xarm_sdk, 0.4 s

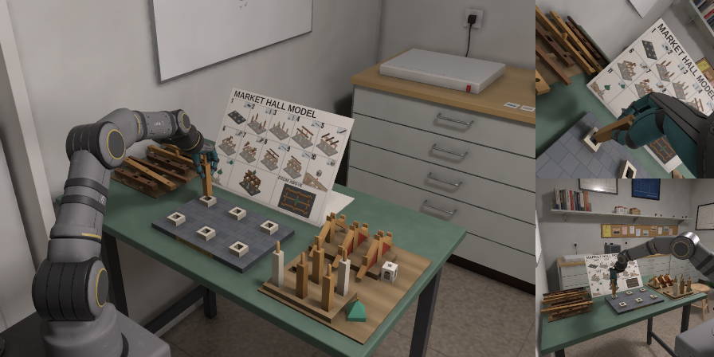R 624 236 116, 3 0 -100, 100 4 3, 13, tips 13 27 104, 17 53 105, 4 53 105. Base. Camera -295 -701 803, 69 54 -48, 62 -79 0
arm.set_servo_cartesian([623.9, 235.9, 116.2, 178.0, 0.2, 92.2])
arm.set_gripper_position(142)
arm.move_thumb(13.1, 27.2, 104.2)
arm.move_index(17.1, 53.5, 104.7)
arm.move_middle(4.1, 53.0, 105.3)
base.move(0.0, 0.0, 0.0)

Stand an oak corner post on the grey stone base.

arm.set_servo_cartesian([624.1, 236.9, 106.6, 180.9, 0.2, 90.9])
arm.set_gripper_position(1)
arm.move_thumb(14.1, 37.7, 100.8)
arm.move_index(17.5, 46.8, 103.2)
arm.move_middle(3.3, 49.1, 103.4)
base.move(0.1, 0.2, 0.0)
